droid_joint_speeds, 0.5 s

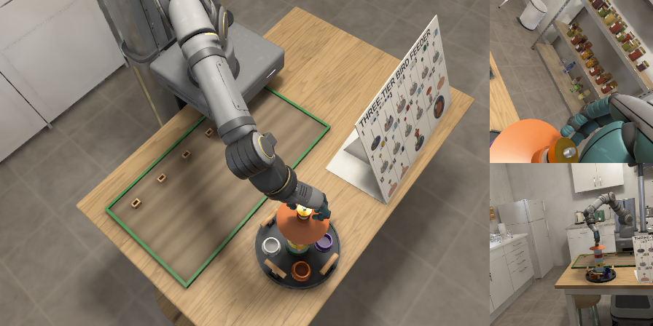R joints 55 32 27 82 20 49 -66, 527 -216 269, -1 -1 -100, 93 37 -1, 34, tips 13 16 104, 20 63 106, 5 62 106. Torso joints 557. Base. Camera 652 -477 1001, -35 32 -88, 76 64 -7

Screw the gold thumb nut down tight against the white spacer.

[-0.12, 0.43, 0.08, -0.68, -0.21, 0.73, -0.51, 0.57, 0.000, 0.000, 0.000, 0.000, 0.000, 0.000, 0.000, 0.000, 0.000, 0.000, 0.000, 0.000, 0.000]
